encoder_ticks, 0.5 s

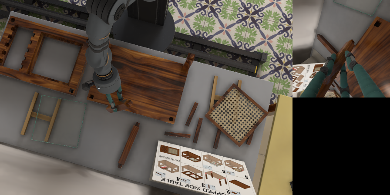R joints -34 51 44 119 -73 -24 -93, 626 59 157, 42 23 -88, -20 -92 -34, 35. Torso joints 791. Base. Camera 735 231 1350, -15 -4 -99, -28 96 0
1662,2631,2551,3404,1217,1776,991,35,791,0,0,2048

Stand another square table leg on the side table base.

1656,2793,2509,3513,1456,1625,1135,0,791,0,0,2048
